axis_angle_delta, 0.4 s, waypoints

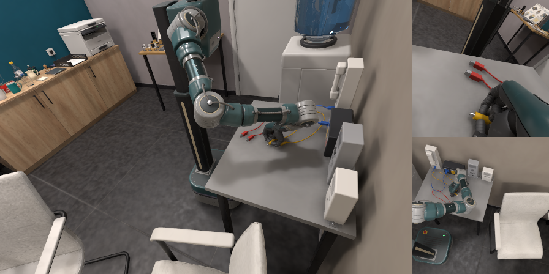R 404 -254 4, -9 -11 -99, -76 65 0, 0, tips 16 36 105, 19 56 107, 6 43 68, -10 40 60, -21 39 54. Base. Camera 473 -906 624, -38 67 -64, 92 36 -17

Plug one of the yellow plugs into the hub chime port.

position: 0.0 0.0 1.3; gripper: 0.0; thumb: 0.3 1.0 -0.5; index: 0.2 -1.0 -0.6; middle: 0.0 0.0 -0.5; ring: 0.0 0.1 -0.4; little: 0.0 0.1 -0.3
base: 0.0 0.0 0.0
